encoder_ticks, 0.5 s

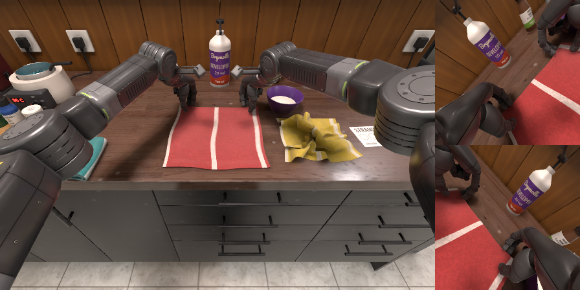R joints 106 13 -116 45 104 -45 15, 727 -106 934, 0 0 -100, 95 30 0, 26, tips 15 26 124, 24 67 125, 6 67 125, -10 40 66, -21 39 59. L joints 91 12 -73 42 67 -61 13, 731 100 934, 0 0 -100, -95 30 0, 25, tips 15 -27 124, 23 -67 126, 6 -67 125, -10 -40 66, -21 -39 59. Torso joints 241. Base. Head 0 39. Camera 125 0 1333, 72 0 -70, 0 -100 0
3249,2191,733,2561,3235,1533,2224,26,15,26,124,24,67,125,6,67,125,-10,40,66,-21,39,59,3078,2183,1217,2527,2813,1354,2192,25,15,-27,124,23,-67,126,6,-67,125,-10,-40,66,-21,-39,59,241,0,0,2048,2047,2492

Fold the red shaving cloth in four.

3244,2190,733,2559,3233,1537,2224,26,15,26,124,24,67,125,6,68,125,-10,40,66,-20,39,59,3073,2182,1217,2525,2810,1358,2192,25,15,-26,124,24,-67,126,6,-67,125,-10,-40,66,-21,-39,59,241,0,0,2048,2047,2492
